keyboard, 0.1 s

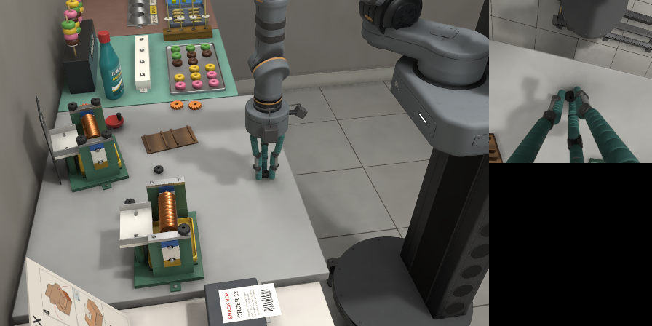R 51 806 939, 0 100 0, 91 0 -42, 22. Base. Camera 821, 0 64 77, 100 0 0

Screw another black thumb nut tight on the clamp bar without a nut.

> a1 r6 s1 q2 x4
